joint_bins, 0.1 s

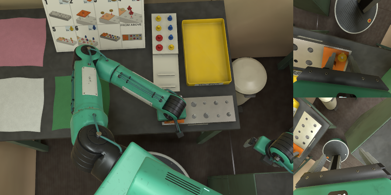R joints 76 56 -78 136 -94 96 -101, 398 -215 1094, 0 0 -100, 0 -100 0, 110. L joints 52 42 -86 131 56 -92 -52, 353 135 921, -1 0 -100, -66 75 1, 43. Torso joints 757. Base. Camera 88 72 2221, 21 15 -97, 57 -82 0

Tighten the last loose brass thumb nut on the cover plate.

128 128 128 128 128 128 128 255 128 128 128 127 128 128 128 99 128 128 128 128
